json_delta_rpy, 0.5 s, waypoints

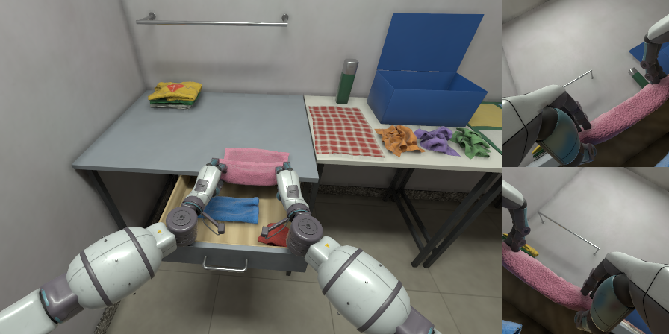R 854 -48 781, 80 10 -58, 58 8 81, 29, tips 22 33 154, 30 82 155, 6 83 155. L 856 163 782, 80 -12 -58, -57 10 -81, 26, tips 22 -34 153, 30 -80 155, 6 -81 155. Base. Head 5 40. Camera 232 7 1361, 76 6 -64, 8 -100 0

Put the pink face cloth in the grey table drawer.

{"right": {"position": {"x": 2.5, "y": 0.7, "z": 2.9}, "rotation": {"roll": -0.1, "pitch": 0.2, "yaw": 0.0}, "grip": 0.08, "thumb": {"thumb_x": -0.6, "thumb_y": 7.9, "thumb_z": -0.1}, "index": {"index_x": 0.0, "index_y": -12.2, "index_z": -0.8}, "middle": {"middle_x": -0.1, "middle_y": -10.0, "middle_z": -1.0}}, "left": {"position": {"x": 3.0, "y": -0.7, "z": 3.6}, "rotation": {"roll": 0.0, "pitch": 0.2, "yaw": 0.0}, "grip": 0.10, "thumb": {"thumb_x": -0.3, "thumb_y": -8.3, "thumb_z": -0.3}, "index": {"index_x": 0.1, "index_y": 9.9, "index_z": -0.6}, "middle": {"middle_x": -0.1, "middle_y": 3.1, "middle_z": -0.8}}, "base": {"forward": 0.8, "left": 0.1, "turn_left": 0.0}, "head": {"pan": 0.0, "tilt": -0.1}}
